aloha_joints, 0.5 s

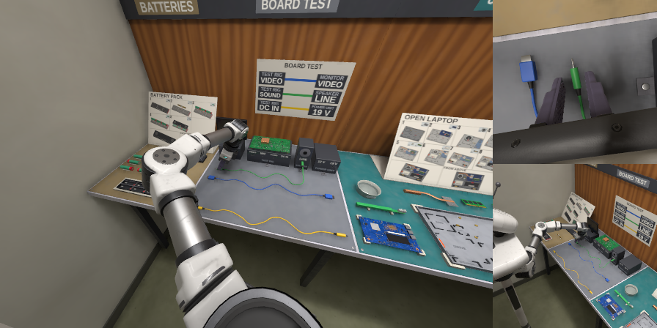R joints -52 102 107 74 96 88 -116, 820 275 32, -4 42 -91, 100 8 -1, 26. Torso joints 558. Base. Camera 253 19 556, 74 17 -65, 22 -98 0
[-0.916, 1.783, 1.861, 1.299, 1.679, 1.544, -2.020, 0.24, 0.558, 0.000, 0.000, 0.000]

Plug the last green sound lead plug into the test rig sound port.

[-0.910, 1.760, 1.878, 1.295, 1.694, 1.525, -2.027, 0.24, 0.558, 0.000, 0.000, 0.000]
